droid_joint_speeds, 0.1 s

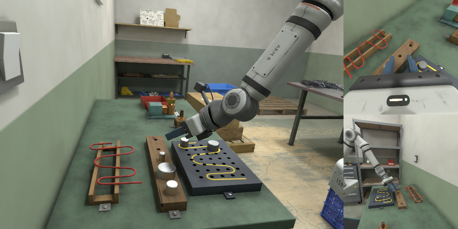R joints -4 31 119 -125 32 -30, 674 -48 93, 72 -37 -59, -46 -89 0, 34. Torso joints 491. Camera 633 581 371, 8 -94 -33, -99 -11 7

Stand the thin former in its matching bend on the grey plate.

[-0.21, 0.16, -0.25, 0.39, 0.01, -0.26, 0.69, 0.000]
